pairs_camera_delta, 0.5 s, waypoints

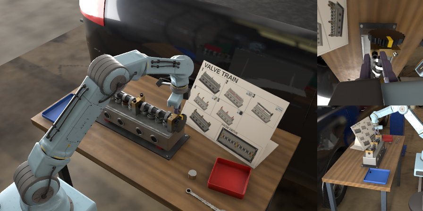R 80 6 1297, 1 77 64, -37 60 -71, 21. Base. Camera 1030, 0 -77 -64

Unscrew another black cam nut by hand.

position x=+6 y=+5 z=-6 rotation rx=+0.3 ry=+49.3 rz=+40.5 | base forward=+0 left=+0 turn_left=+0.0
